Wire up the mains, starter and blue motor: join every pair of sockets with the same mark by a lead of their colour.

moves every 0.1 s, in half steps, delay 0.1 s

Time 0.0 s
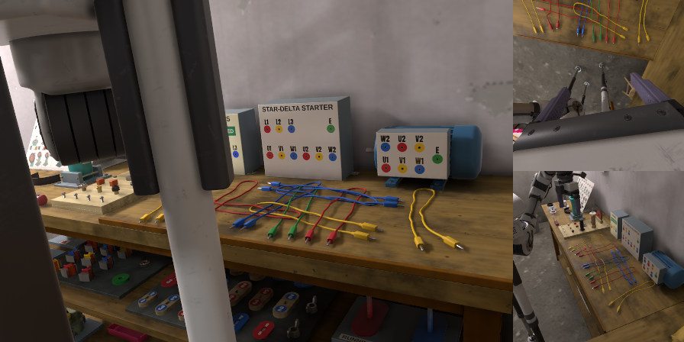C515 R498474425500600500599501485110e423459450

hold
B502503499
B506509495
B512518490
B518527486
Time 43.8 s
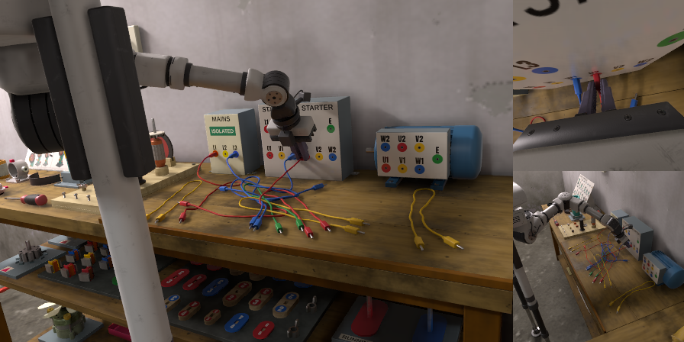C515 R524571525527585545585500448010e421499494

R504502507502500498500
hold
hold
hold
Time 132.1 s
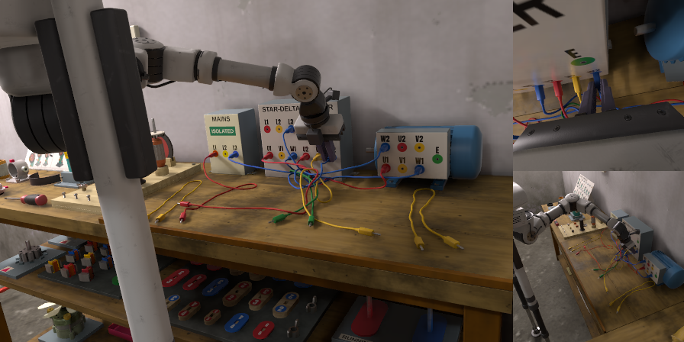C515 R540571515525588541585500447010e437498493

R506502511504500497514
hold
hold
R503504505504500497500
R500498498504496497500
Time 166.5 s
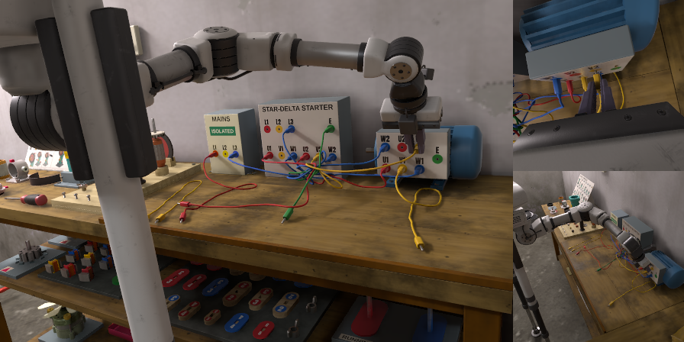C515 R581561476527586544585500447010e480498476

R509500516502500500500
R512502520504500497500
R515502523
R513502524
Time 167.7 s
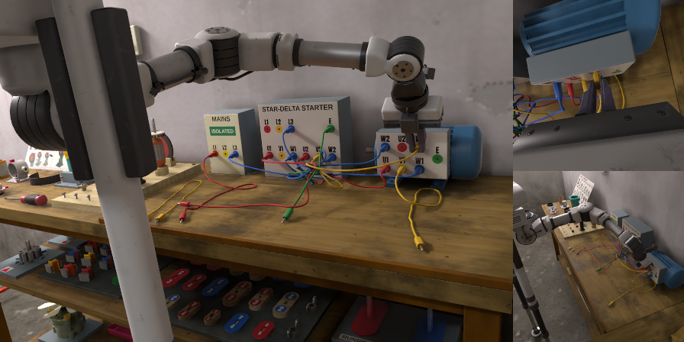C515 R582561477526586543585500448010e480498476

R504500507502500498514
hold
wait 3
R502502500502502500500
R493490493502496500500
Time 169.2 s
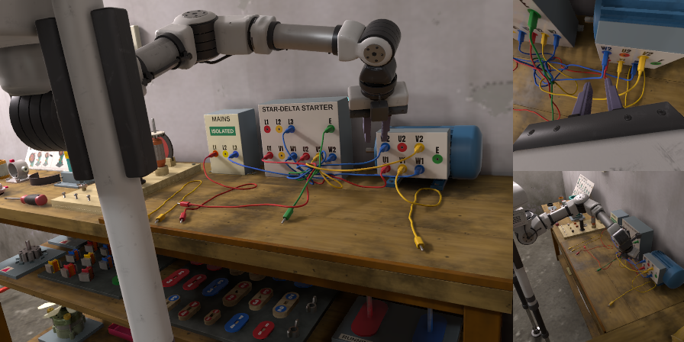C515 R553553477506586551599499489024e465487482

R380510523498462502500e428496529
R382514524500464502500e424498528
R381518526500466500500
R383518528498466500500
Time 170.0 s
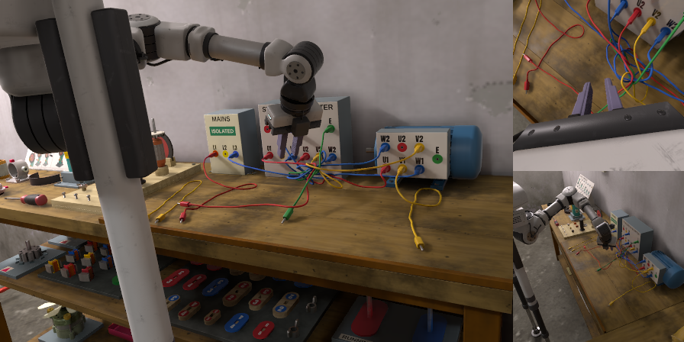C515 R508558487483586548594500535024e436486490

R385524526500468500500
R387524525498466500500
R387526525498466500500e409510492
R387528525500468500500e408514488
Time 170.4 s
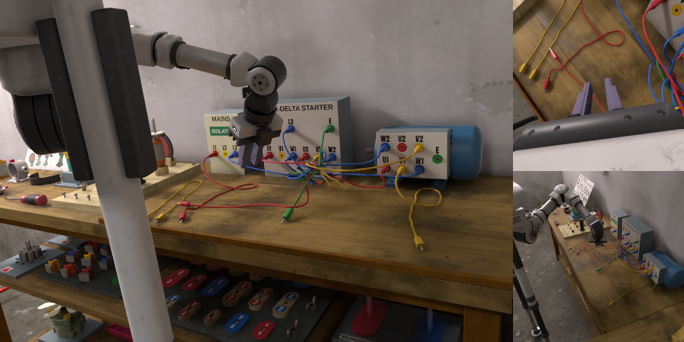C515 R485563492472586542583500555024e417486490

R389532525500468500500
R392534522500468500500
R396536521498468500500
R409536517500474500500
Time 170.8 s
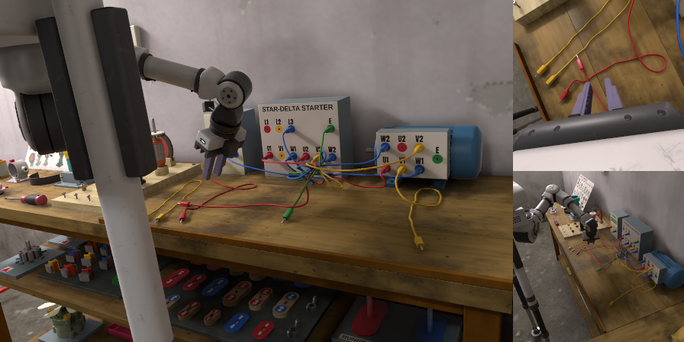C515 R462569497464587535569500573024e398488487

R429530514500480502500
R456520507500486502500
R480510504
hold
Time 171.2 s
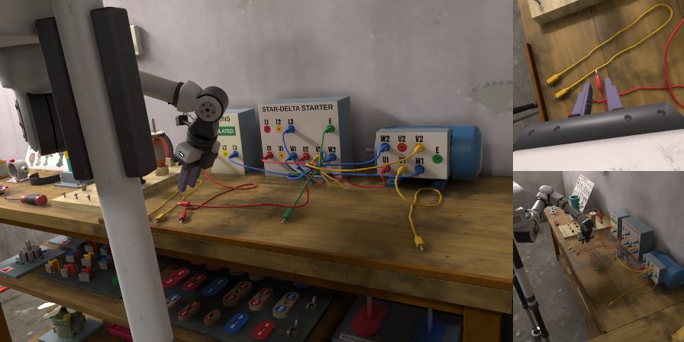C515 R447576500458586528556500583024e388490483

hold
hold
R502512500500502500500
R502526498
R502534498500502500500
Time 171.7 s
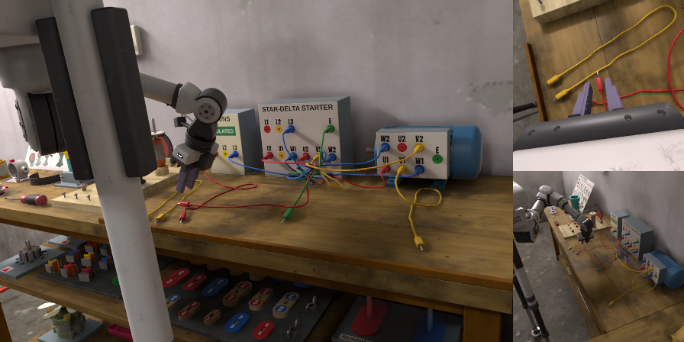C515 R447577500458586528556500583024e388491483

R502532498
R502530498
R500524500
R500518500
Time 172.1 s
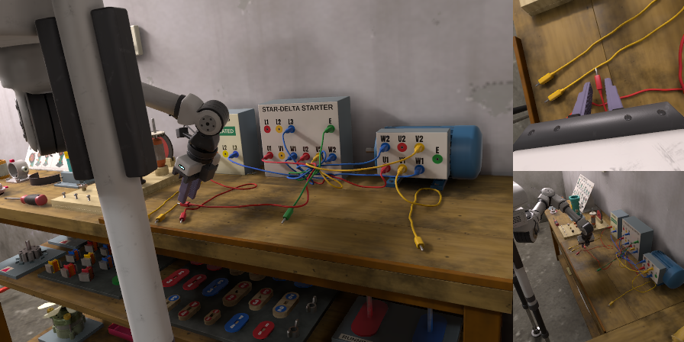C515 R447583499459586529557500582024e389494485

R500512500
hold
R500502500
R500500500500500500476
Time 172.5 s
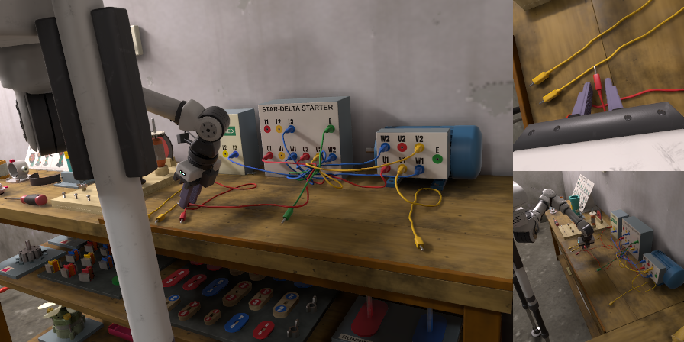C515 R447586499459586528557500582024e390496485

hold
hold
hold
hold
hold
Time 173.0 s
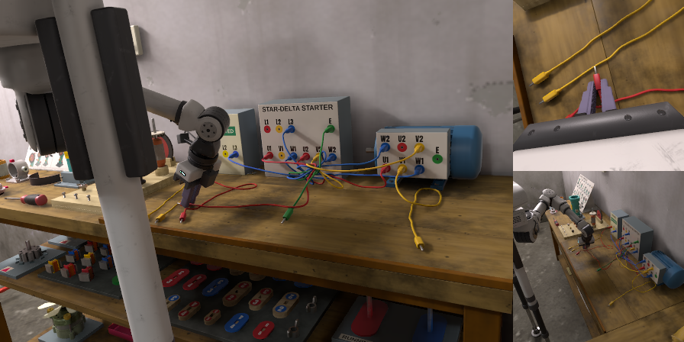C515 R447586499459586528557500582010e390496485

R500498500500502500500
R500484500500506500500
R500468500500512500500
R500460500500520500500
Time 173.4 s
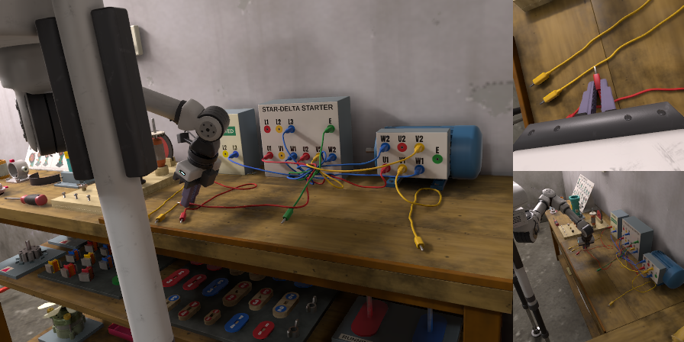C515 R447585499459586529558500581010e389495485

R500462500500526500500e476470481
R500464500500528500500e475474479
R500468500500528500500
R500480500500518500500
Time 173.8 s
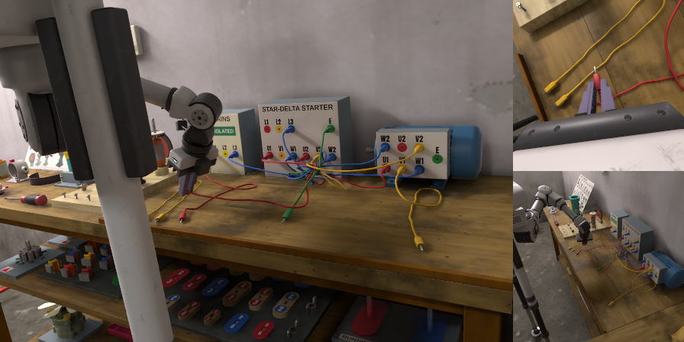C515 R447577499465587536571500571010e385489481

hold
hold
hold
R527482494500508500500
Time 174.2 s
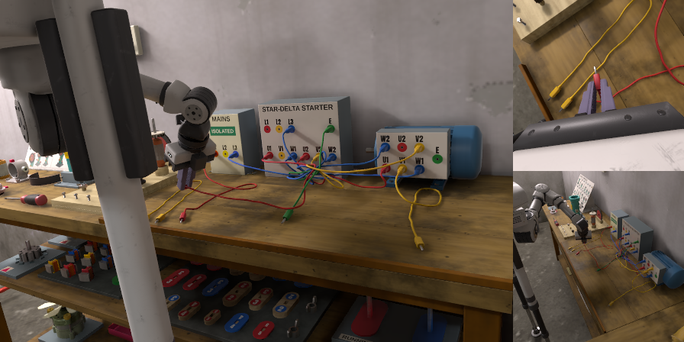C515 R447575499468587538576500565010e383487479

R555464491500518500500
R582456483500526500500e546502525
R596456480500530500500e556524533
R606460478500530500500e568516535
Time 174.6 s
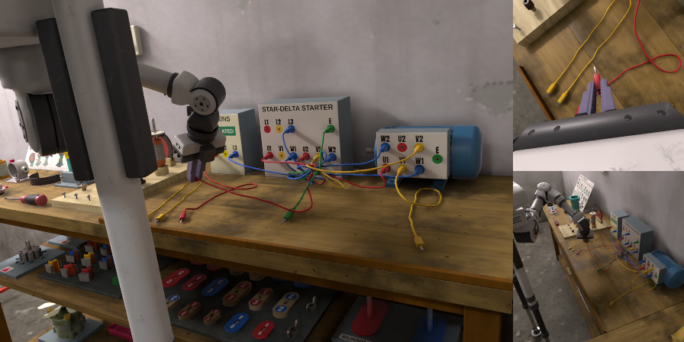C515 R456569497472586542583500556010e389485482

R608464478500530502500e584500530
R609468476500530500500
R611472475502530500500
R609476476502530500500
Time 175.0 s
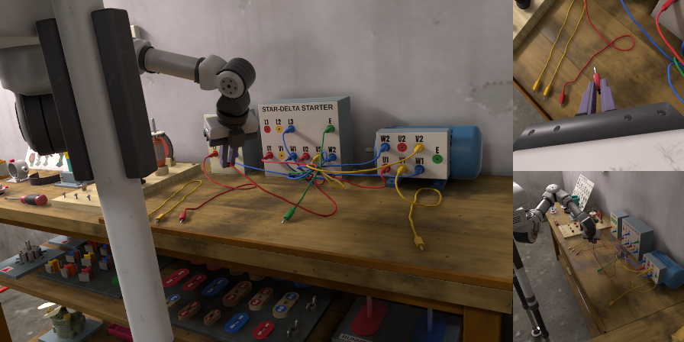C515 R478561493481586547593501537010e405487488

R611478475500530500500
R612478477500528500500
R612480477502528500500
R612482477502530500500
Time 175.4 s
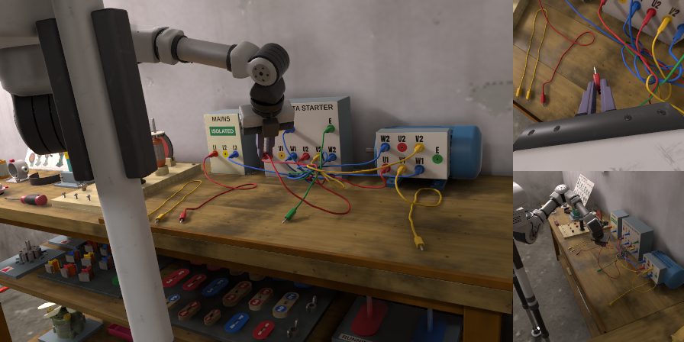C515 R501557488491586550598501517010e424485490

R611484475500530498500e583508495
R613486475500530498500e580512494
R613490475500530498500
R614492477502530500500
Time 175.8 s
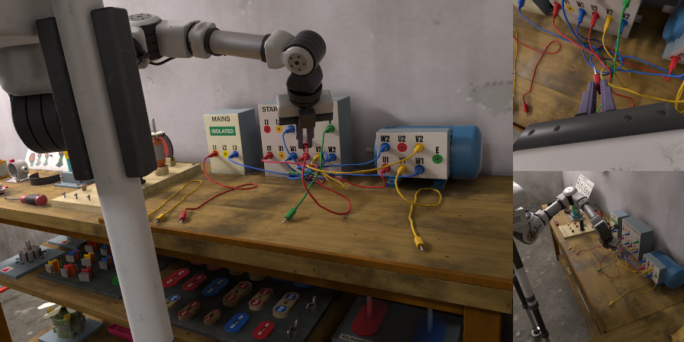C515 R524553483501586551600500497010e442486489

R614494477502532500500
R614500479502534500500
R612510479500536498500
R605524485500536498500
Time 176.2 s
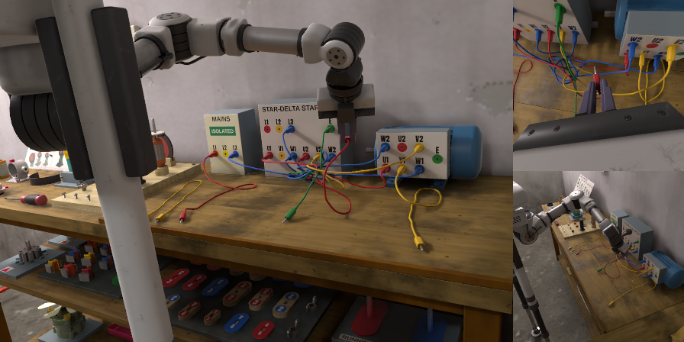C515 R550552478514585550596501472010e462489484

R594536489502536498500
R566546495502532500500
R537544501502524500500
R513530502500512498500
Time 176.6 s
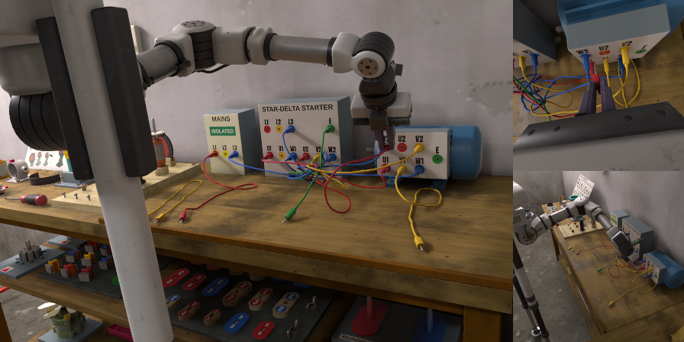C515 R567560475526585546587501450010e469495482

hold
hold
hold
hold
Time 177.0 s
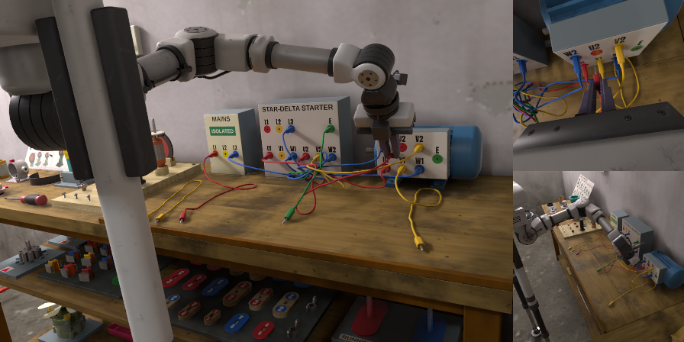C515 R568562475528585545585500447010e469496483

hold
R511496506502500500500
R520494510
R521494512502500500500
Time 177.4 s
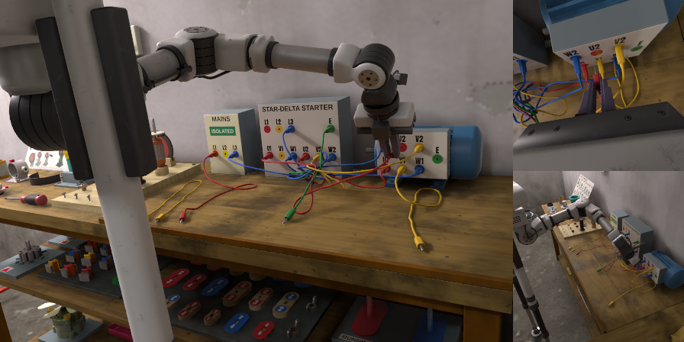C515 R569562476528585545585500447010e470496482

R515498513
R510498510502500498500
R506500509
R506500509
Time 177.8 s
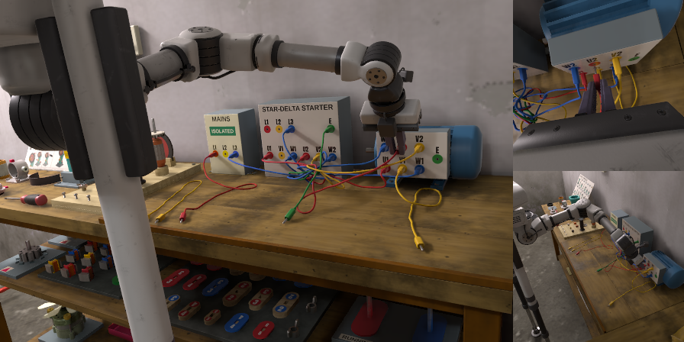C515 R572561478528584546585500447010e471496481

R507500513
R509500513
R509500516
R510500520502500500500
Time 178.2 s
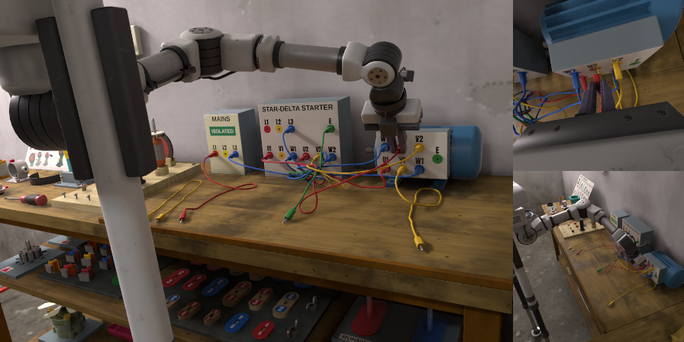C515 R573561480528584546585500447010e472497481

R513500522504500499500
R513502526
R513502526504500497500
R513504526
